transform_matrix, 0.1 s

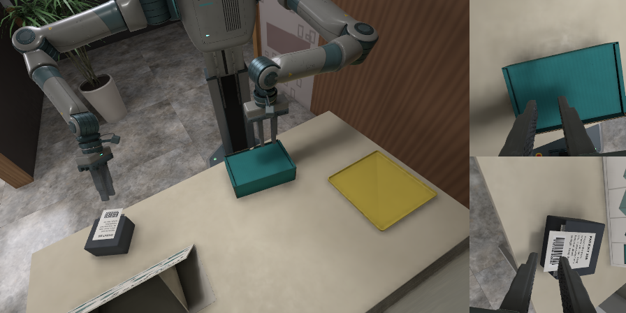R 576 -558 129, 49 -8 -87, 85 -14 50, 30. L 568 43 197, 0 0 -100, 1 -100 0, 30. Base. Camera 1138 -107 790, -67 3 -74, 20 97 -14
right matrix: 0.163 0.854 0.494 0.576 0.987 -0.142 -0.082 -0.558 0.000 0.501 -0.866 0.129; gripper: 0.030
left matrix: 1.000 0.010 0.001 0.568 0.010 -1.000 0.005 0.043 0.001 -0.005 -1.000 0.197; gripper: 0.030
base: 0.000 0.000 0.000

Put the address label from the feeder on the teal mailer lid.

right matrix: 0.163 0.803 0.572 0.577 0.987 -0.132 -0.096 -0.558 -0.001 0.580 -0.814 0.122
left matrix: 1.000 0.010 0.001 0.569 0.010 -1.000 0.004 0.043 0.001 -0.004 -1.000 0.197
